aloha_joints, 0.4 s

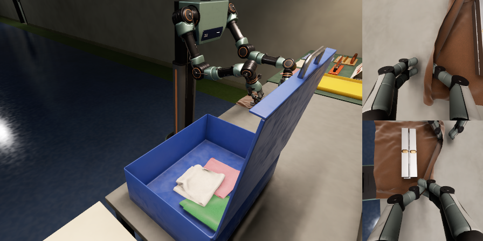R joints 21 -2 89 27 -100 8, 555 -112 894, 14 48 -87, 99 -4 13, 0, tips 0 -4 145, 12 -2 145, -12 3 147. L joints 37 -6 53 26 -76 -6, 654 59 845, 21 -51 -83, -96 4 -27, 22, tips 0 22 146, 12 -18 147, -12 -17 147. Torso joints 754. Base. Camera 983 -1253 1458, -57 63 -54, 74 67 0
[0.652, -0.110, 0.928, 0.449, -1.332, -0.112, 0.17, 0.000, 0.022, 0.146, 0.012, -0.018, 0.147, -0.012, -0.017, 0.147, 0.373, -0.038, 1.558, 0.470, -1.748, 0.144, 0.00, 0.000, -0.004, 0.145, 0.012, -0.002, 0.145, -0.012, 0.003, 0.147, 0.754, 0.000, 0.000, 0.000]

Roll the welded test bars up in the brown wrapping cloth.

[0.620, -0.111, 0.978, 0.446, -1.340, -0.112, 0.03, 0.000, 0.012, 0.146, 0.012, -0.008, 0.146, -0.012, -0.008, 0.146, 0.374, -0.038, 1.557, 0.470, -1.747, 0.144, 0.00, 0.000, 0.014, 0.136, 0.012, -0.012, 0.139, -0.012, -0.012, 0.140, 0.754, 0.000, 0.000, 0.000]
